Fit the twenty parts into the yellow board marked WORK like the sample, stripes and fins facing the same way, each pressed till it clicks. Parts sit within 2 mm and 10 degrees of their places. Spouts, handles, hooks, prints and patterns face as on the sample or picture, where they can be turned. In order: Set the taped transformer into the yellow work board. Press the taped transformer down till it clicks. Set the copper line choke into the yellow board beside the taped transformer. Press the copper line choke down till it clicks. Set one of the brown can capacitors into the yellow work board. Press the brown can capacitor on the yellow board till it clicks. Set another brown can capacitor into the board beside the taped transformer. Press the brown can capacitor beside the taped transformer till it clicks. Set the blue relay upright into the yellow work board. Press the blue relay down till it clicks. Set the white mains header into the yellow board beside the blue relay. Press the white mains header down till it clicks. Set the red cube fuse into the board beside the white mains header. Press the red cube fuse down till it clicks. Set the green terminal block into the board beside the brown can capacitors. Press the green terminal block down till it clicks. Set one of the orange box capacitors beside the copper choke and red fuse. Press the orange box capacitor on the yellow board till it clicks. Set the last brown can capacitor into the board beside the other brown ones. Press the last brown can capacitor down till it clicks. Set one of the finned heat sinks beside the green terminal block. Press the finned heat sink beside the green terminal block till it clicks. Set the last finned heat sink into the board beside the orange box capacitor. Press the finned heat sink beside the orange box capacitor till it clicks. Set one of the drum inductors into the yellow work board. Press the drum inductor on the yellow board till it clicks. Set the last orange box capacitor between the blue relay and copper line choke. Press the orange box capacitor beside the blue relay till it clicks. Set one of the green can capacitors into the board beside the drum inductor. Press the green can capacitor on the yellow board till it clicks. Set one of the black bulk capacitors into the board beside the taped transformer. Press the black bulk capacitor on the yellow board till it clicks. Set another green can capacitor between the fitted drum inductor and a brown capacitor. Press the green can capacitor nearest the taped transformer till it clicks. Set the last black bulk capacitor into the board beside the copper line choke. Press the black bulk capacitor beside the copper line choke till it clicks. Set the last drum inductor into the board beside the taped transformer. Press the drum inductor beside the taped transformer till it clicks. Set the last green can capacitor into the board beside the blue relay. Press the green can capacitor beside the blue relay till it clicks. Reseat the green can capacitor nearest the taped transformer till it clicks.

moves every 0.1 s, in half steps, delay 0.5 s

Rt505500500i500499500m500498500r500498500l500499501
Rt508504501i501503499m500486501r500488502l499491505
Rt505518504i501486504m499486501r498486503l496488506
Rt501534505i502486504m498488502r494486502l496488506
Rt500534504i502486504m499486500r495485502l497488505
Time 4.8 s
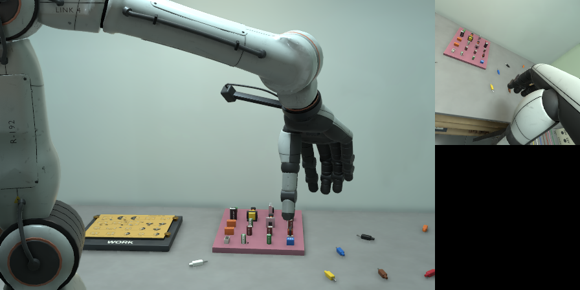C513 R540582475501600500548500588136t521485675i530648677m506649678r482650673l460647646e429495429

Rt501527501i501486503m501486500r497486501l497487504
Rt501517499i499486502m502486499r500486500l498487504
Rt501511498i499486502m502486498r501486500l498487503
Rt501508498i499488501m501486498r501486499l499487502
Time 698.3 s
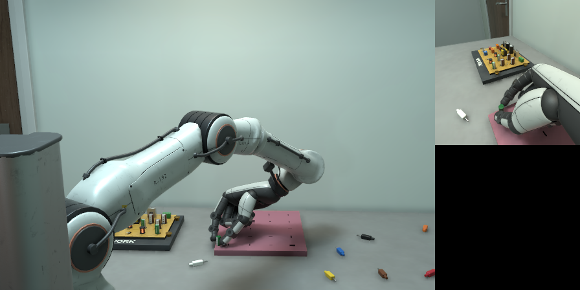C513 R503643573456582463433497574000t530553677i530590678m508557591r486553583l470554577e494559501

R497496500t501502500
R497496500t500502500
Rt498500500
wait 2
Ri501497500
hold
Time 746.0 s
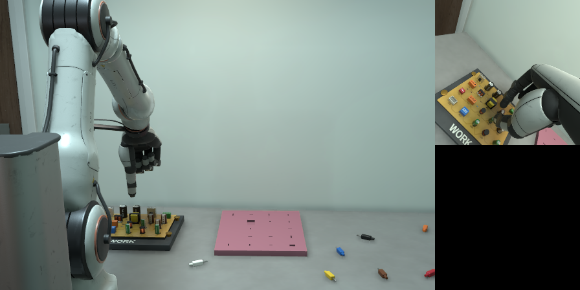C513 R442613594502600501483499599002t530547677i530584678m508557591r486554584l470554577e443501470

R507516505500444500500
R507516505500444500500
R505518503501442502500
R505518503501440502500
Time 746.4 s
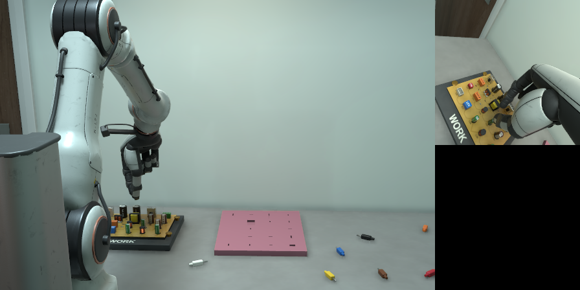C513 R443615595503600503454498589002t530547677i530584678m508557591r486554584l470554577e446504475

R507518505501442502500
R507518505501442502500
R507520505500442500500
R507522505500442500500
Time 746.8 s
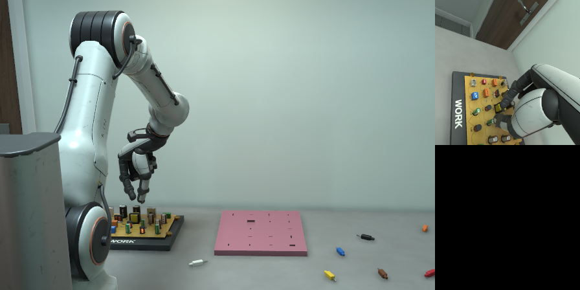C513 R444619597502600505421499561002t530547677i530584678m508557591r486554584l470554577e451511486

R507524505498440501500
R508524504498442501500
R505524503499456498500
R503520500499472498500
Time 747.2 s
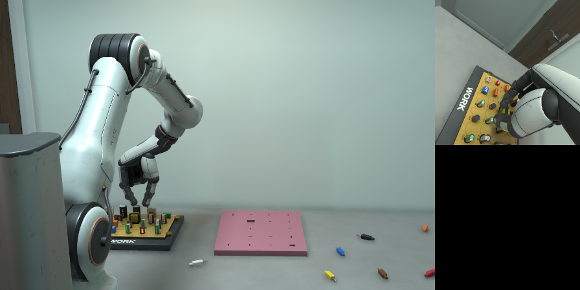C513 R445623598500600508402498520002t530547677i530584678m508557591r486554584l470554577e455523498

R502510499499486498500
hold
hold
R500500497498500501500
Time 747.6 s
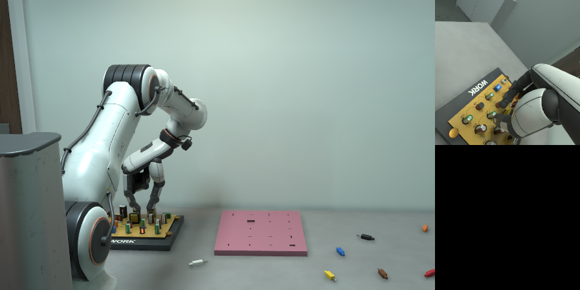C513 R447628600496600508402498480002t530547677i530584678m508557591r486554584l470554577e457538510

hold
hold
R495502497502502499500
R491510495502504499500
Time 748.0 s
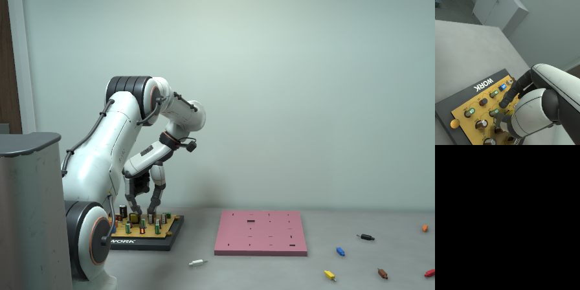C513 R447630600496600507404498474002t530547677i530584678m508557591r486554584l470554577e457541511

R492522496
R499530498
R502526499
R500514497500500500500
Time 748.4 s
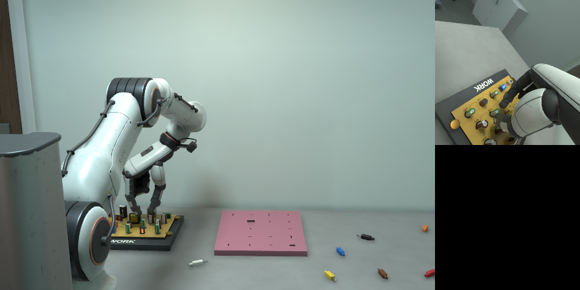C513 R446630600496600507403498474002t530547677i530584678m508557591r486554584l470554577e457541512

R500504497
hold
hold
Rt499505500i500497500
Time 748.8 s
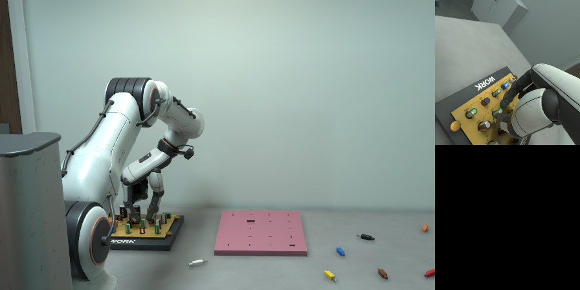C513 R445636600496600507403498475002t530547677i530584678m508557591r486554584l470554577e457542512

hold
Rt500505500i500497500
Rt501507500i500496500
Ri500496499
Rt502508499i500494499
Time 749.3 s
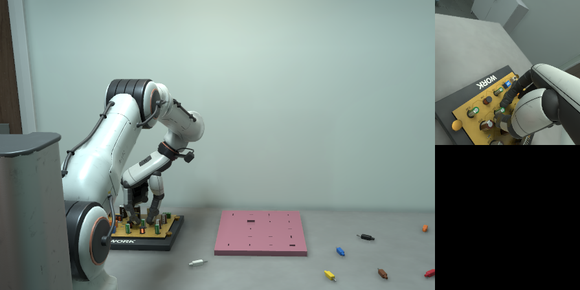C513 R445637600496600507403498475001t529548677i530583678m508557591r486554584l470554577e457542512

Rt502513496
hold
Rt502512497
Rt502513497i499494498
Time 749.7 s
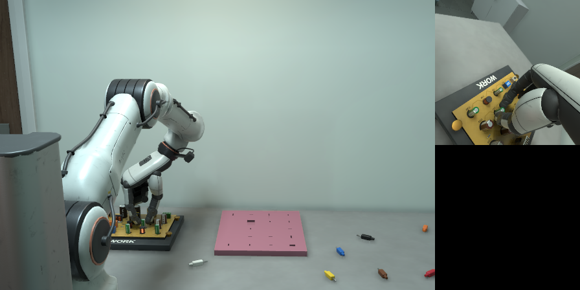C513 R445637600497600507403498475000t529552678i530582679m508557591r486554584l470554577e457542512

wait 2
R497500497500492500500
R497500497500484500500
R496500498500482500500
R495500497498484501500
R496500495498486501500
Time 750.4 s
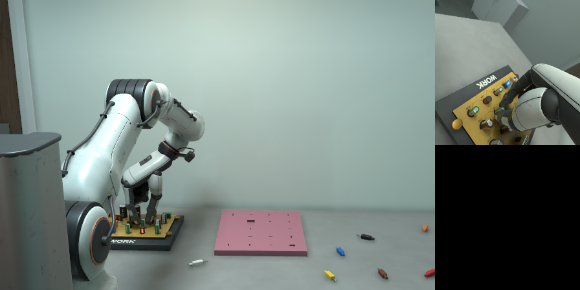C513 R446637600497600507403498475000t530554678i530583680m508557591r486554584l470554577e457542512

R496500495500488500500
hold
hold
hold
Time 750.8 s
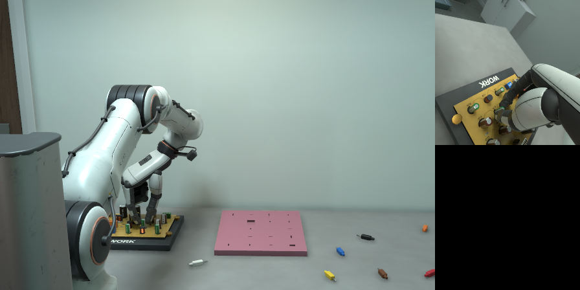C513 R445637600496600507407498464000t531554678i530583680m508557591r486554584l470554577e456547515

Rt504496499i499503500l500500501
Rt506497499
R497500497t508497499i499503500
Rt505494500i500503500
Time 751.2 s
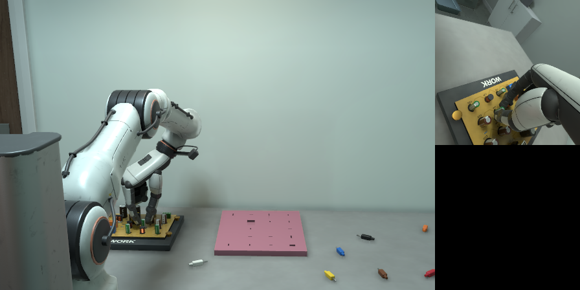C513 R445637600496600507409499459000t531554678i530583680m508557591r486554584l470554577e456549515

Rt499493501
Rt494496500i501500499
Rt493500500i501498499
Rt494502499i500497499
hold
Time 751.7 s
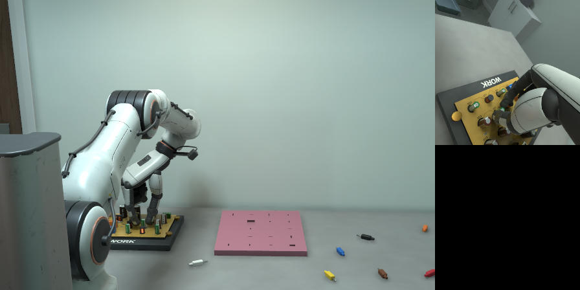C513 R445637600495600506409498459000t538550677i529586679m508557591r486554584l470554577e456549516

hold
R502498499500510500500
R502498499500518500500
R502498496500522500500
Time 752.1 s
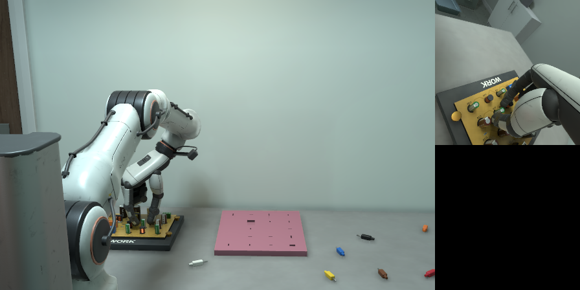C513 R445637600495600506409498459004t532546678i530586678m508557591r486554584l470554577e456549516

R502498496501522502500
R502498499501518502500
R502496499500512500500
hold
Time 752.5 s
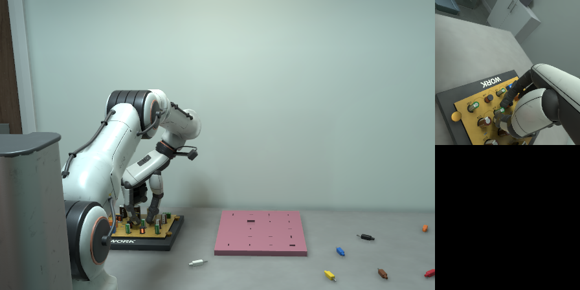C513 R445637600496600506407498464002t530547677i530584678m508557591r486554584l470554577e456547515

hold
hold
R500500497
hold
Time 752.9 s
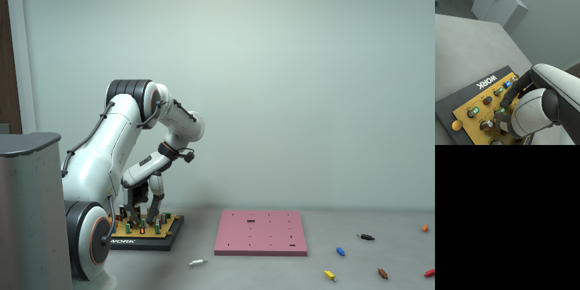C513 R445637600496600506403498477002t530547677i530584678m508557591r486554584l470554577e457542512

hold
R499498498
hold
hold
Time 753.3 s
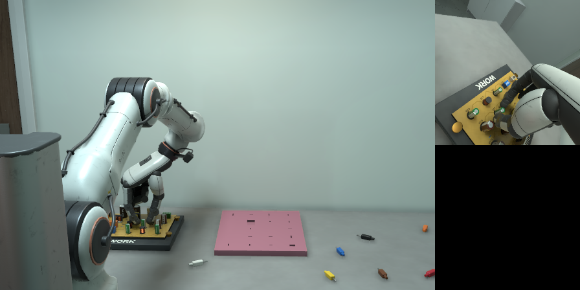C513 R445637600497600506402498479002t530547677i530584678m508557591r486554584l470554577e457542512

Rt499510499i500491498
Rt500515498i500489496
Rt501514498i500489496
Rt501519495i500489496
Rt501524492
hold
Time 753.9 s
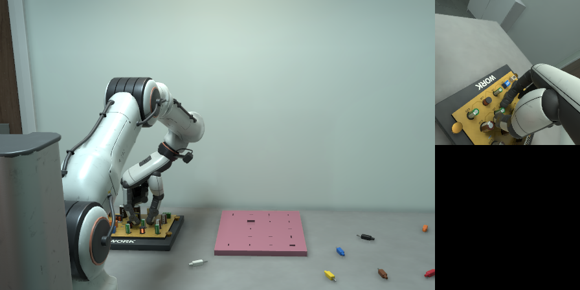C513 R445637600497600506402498479002t530547677i530584678m508557591r486554584l470554577e457542512

Rt503522492i499488495
Ri499487495
hold
hold
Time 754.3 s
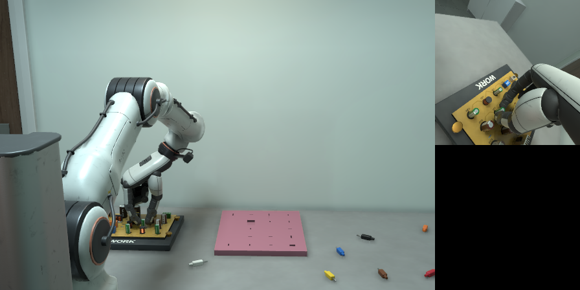C513 R446637600497600507402498479000t530553678i531581678m508557591r486554584l470554577e457542512

R496498495501492502500
R496498495501484502500
R496498495500482500500
R496498495499482498500
R496498495497484500500
R496496495498486501500
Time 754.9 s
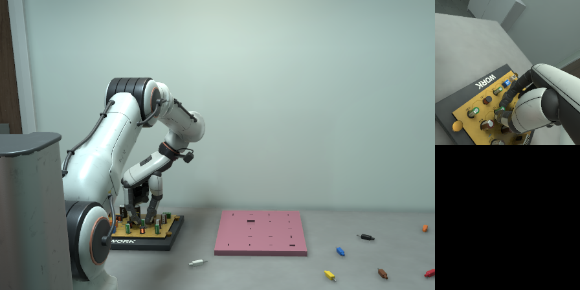C513 R446637600496600507403498476000t531554677i532582678m508557591r486554584l470554577e457542512

R496496495500488500500
R496496495500492500500
hold
hold
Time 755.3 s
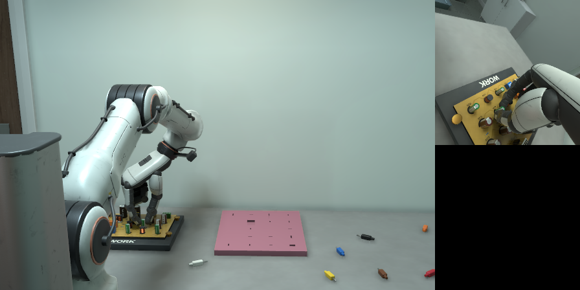C513 R445637600496600507407499464000t532554677i532582678m508557591r486554584l470554577e456547515

R498496494497510500500
R499498496498520501500
R499498496500524500500
R498496494500522500500
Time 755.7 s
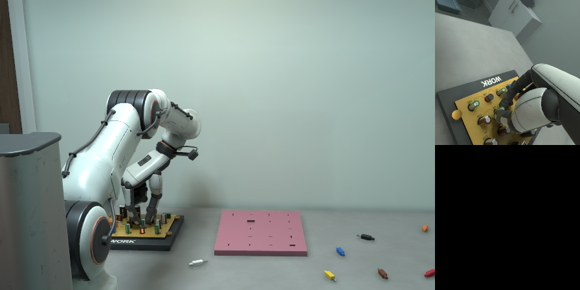C513 R445637600495600507409499458000t532554677i532582678m508557591r486554584l470554577e456549516

R498496494500516500500
hold
R496496495501504502500
hold
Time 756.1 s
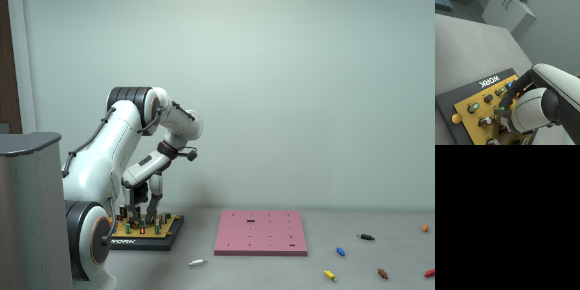C513 R446637600496600507405499469000t531554677i532582678m508557591r486554584l470554577e456545514

hold
hold
R496494495
hold
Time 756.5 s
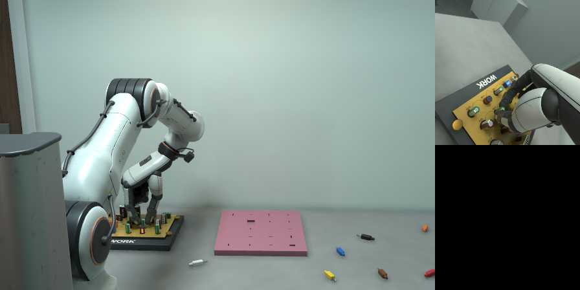C513 R446637600497600507403499477000t530554677i532582678m508557591r486554584l470554577e457542512

R497492497
hold
hold
hold
R500500497498496504500
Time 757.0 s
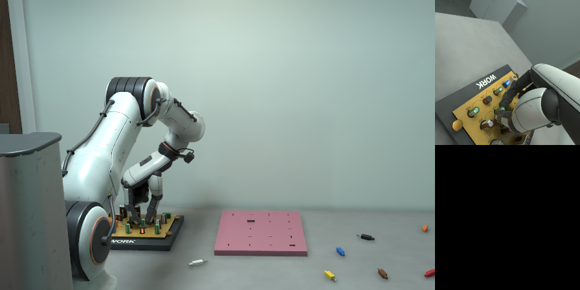C513 R446637600497600508403498477000t530555677i532582678m508557591r486554584l470554577e457541512

R502500499498494507500
R504500499498492507500
R504502499498492510500
R503502500498492510500
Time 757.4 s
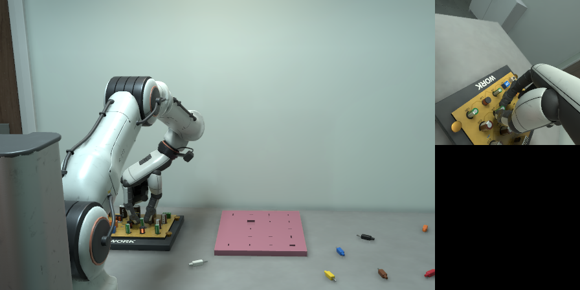C513 R445636600497600507403498477000t531556677i532583678m508557591r486554584l470554577e457541512

R503502500496490508500
R502502499497490505500
R502502499498494504500
hold
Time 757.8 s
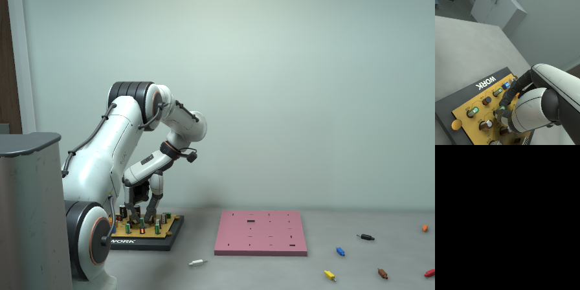C513 R446636600492599506404494472000t531556677i532584678m508557591r486554584l470554577e458546514

hold
hold
R500500497500498500500
R499498498
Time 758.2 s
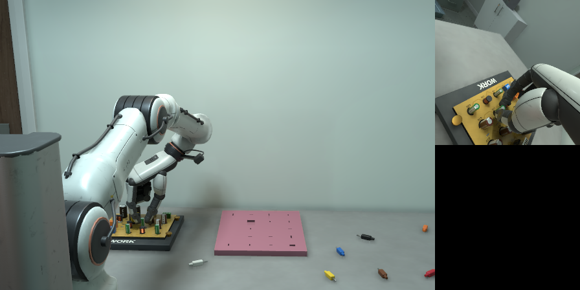C513 R446636600486599503407488466000t531556676i532584678m508557591r486554584l470554577e460553516

R499496498502494496500
R497496497504492492500
R497496497502494493500
hold
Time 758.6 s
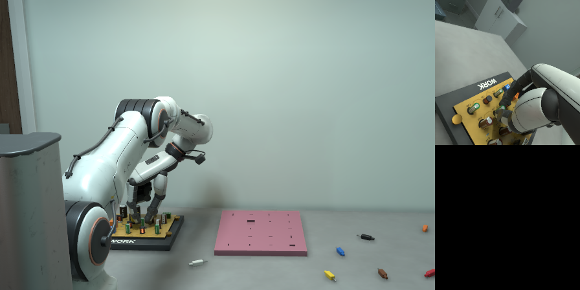C513 R446636600485599503407487466000t531556676i532584678m508557591r486554584l470554577e460554517

hold
hold
R500498500
hold
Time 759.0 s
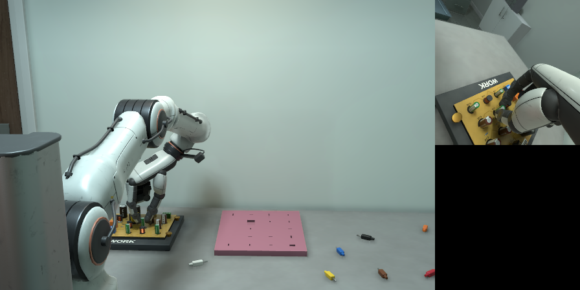C513 R446636600489599504408491462000t531556676i532584678m508557591r486554584l470554577e458553517

R502500499
hold
R500500497
R499500498
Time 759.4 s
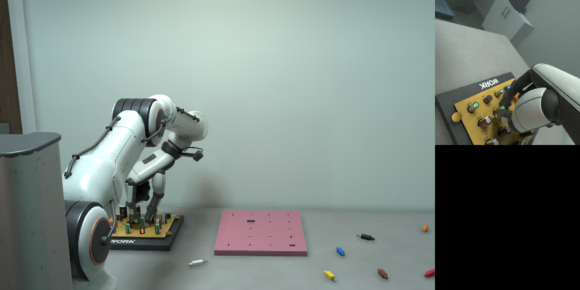C513 R446636600489599503408491461000t531556676i532584678m508557591r486554584l470554577e458553517

R499500498
R500502497
hold
hold
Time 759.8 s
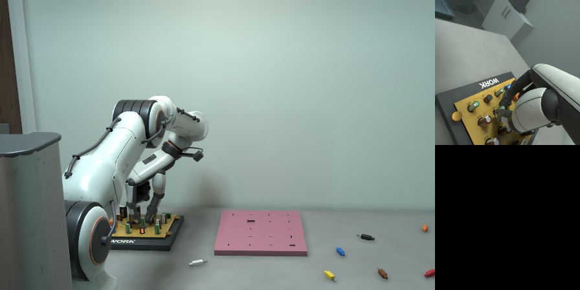C513 R446636600489599503408491461000t531556676i532584678m508557591r486554584l470554577e458554517

hold
hold
R500500497
hold
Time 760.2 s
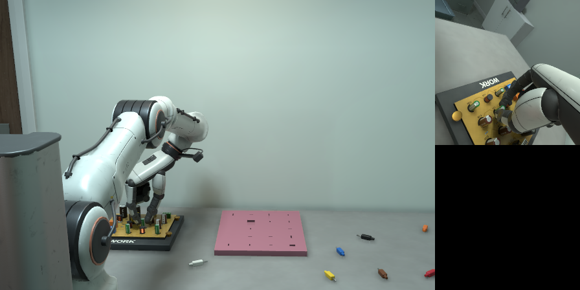C513 R446637600489599503408491461000t531556676i532584678m508557591r486554584l470554577e458554517

R500502497
hold
R500502500
hold
R499502498
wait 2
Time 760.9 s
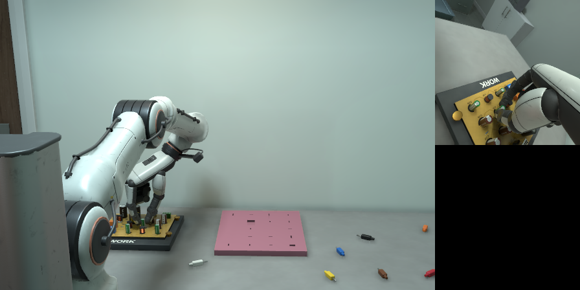C513 R446637600489599503408491461000t531556676i532584678m508557591r486554584l470554577e458554517

hold
R499504498
hold
R499506498
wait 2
R499504498
R499502498
R499500498
hold
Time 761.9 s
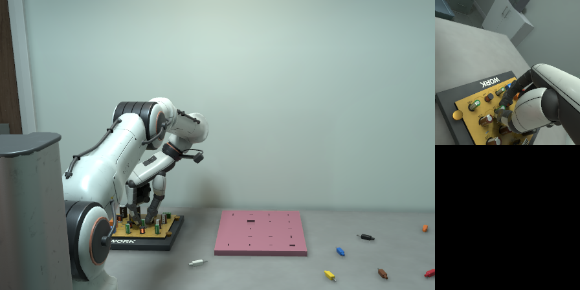C513 R446637600489599503408491461000t531556676i532584678m508557591r486554584l470554577e458555517

R499500498
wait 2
Rt504489500i498500500
Rt506491499
Rt508491499
Rt502490500i497500499
Rt497496501
Rt492497503i498500499
Rt490504502i501500500
Rt496502501i502500501
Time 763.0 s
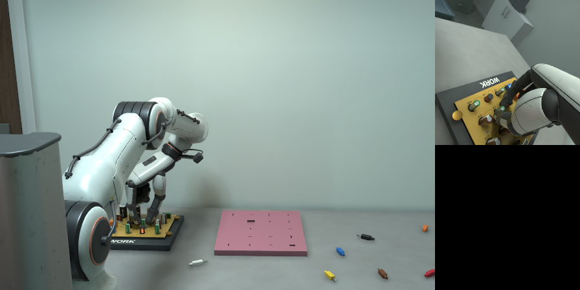C513 R445638600489599503408491461001t536549676i530584678m508557591r486554584l470554577e458555517

Rt501502500i502498501
Rt504500499i502497500
Ri502496500
Ri501496499
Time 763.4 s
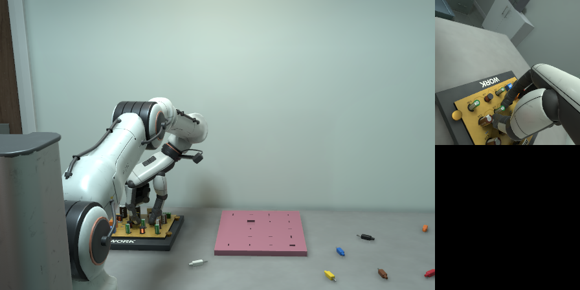C513 R446638600489599503408491461006t532543678i528585677m508557591r486554584l470554577e458555517

Rt501500500
R500496497i498500499
R497492497i497502499
R497484497i497504499
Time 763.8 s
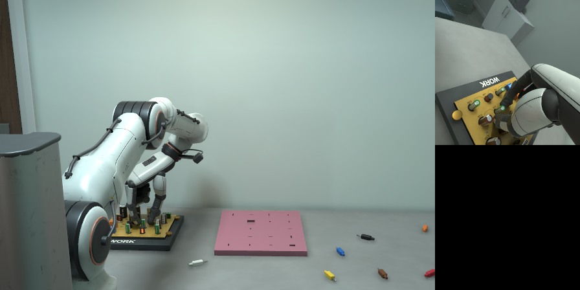C513 R446637600489599503408491461003t532546677i531584679m508557591r486554584l470554577e458555517

R497476497i498503500
R497472497499502496500t499500500i501500500
R495472497498502494500t498501500i501498500
R488480495498504491500
R481490493497504490500t498501500i501499500
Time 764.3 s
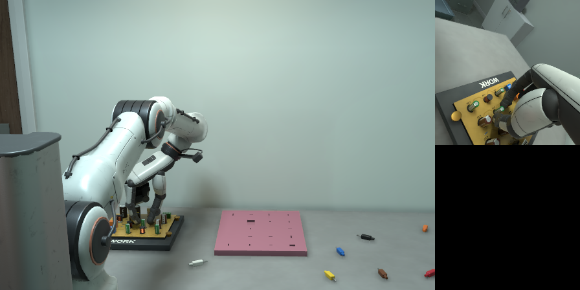C513 R445636600489599504408491461004t532546677i529585678m508557591r486554584l470554577e458554517

R477498491497504490500
R478502490497504490500
R486504493i500499500
R496506498
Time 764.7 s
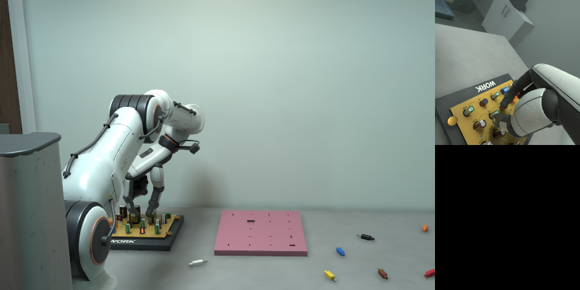C513 R444631600494600503407495463003t531547677i529585678m508557591r486554584l470554577e456550516

R502512499
R503514497
R503516497
R503524497t499500500
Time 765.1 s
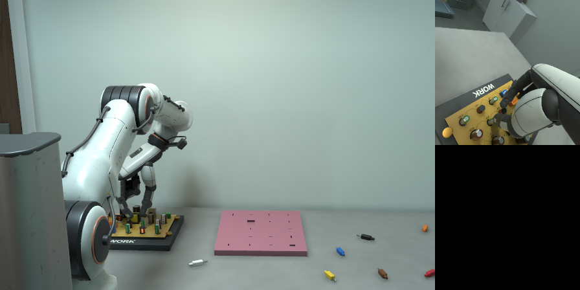C513 R440631598500600500406501466002t530547677i530585678m508557591r486554584l470554577e452546515

R503532497t499498501
R502538496t498496501
R500538497t499493502
R499538496t500489503
